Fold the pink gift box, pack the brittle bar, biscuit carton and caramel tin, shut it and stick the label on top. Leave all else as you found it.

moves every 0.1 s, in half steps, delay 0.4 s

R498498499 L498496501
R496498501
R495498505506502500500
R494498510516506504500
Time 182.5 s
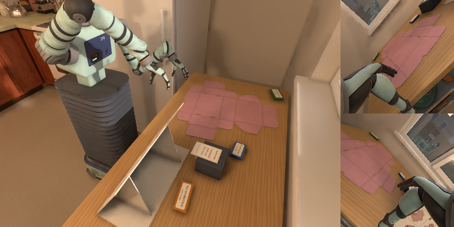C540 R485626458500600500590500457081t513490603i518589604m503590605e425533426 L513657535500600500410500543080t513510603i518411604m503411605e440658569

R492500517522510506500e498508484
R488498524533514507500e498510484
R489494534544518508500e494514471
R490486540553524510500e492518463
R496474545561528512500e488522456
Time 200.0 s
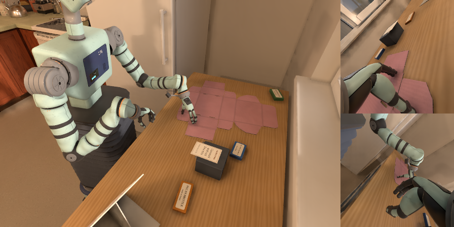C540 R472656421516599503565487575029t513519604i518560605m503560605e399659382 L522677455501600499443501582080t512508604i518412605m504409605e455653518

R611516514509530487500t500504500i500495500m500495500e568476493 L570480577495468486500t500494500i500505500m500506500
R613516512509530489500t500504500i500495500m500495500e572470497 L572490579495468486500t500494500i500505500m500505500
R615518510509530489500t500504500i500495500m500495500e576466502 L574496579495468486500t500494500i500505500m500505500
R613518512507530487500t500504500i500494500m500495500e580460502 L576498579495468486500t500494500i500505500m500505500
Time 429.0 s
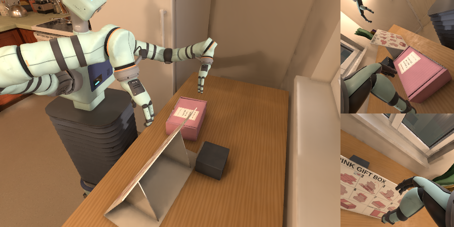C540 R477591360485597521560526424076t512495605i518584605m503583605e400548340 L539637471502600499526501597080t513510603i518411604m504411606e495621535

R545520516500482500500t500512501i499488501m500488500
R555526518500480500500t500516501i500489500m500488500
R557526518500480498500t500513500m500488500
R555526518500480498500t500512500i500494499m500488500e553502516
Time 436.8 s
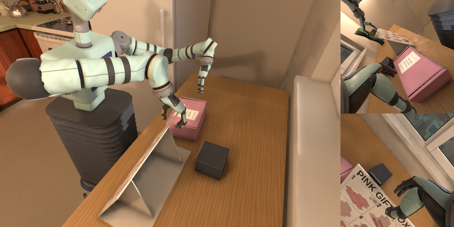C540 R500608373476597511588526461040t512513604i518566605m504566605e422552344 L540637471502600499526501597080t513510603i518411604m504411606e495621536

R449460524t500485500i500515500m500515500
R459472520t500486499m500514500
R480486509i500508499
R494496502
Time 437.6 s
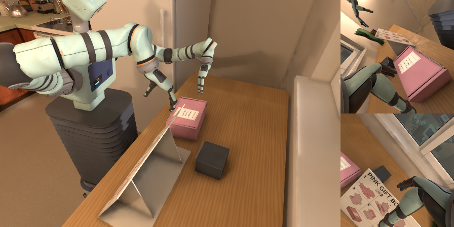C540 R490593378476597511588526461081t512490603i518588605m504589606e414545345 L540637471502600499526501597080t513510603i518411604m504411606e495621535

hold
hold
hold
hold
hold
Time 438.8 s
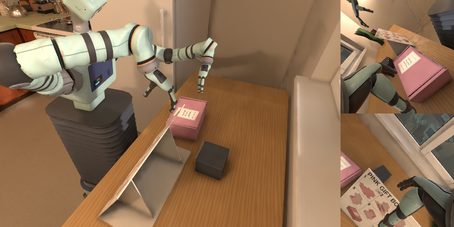C540 R490594378476597511588526461081t512490603i518589604m504589606e414545345 L540637471502600499526501597080t513510603i518411604m504411606e495621535

hold
hold
hold
hold
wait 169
done
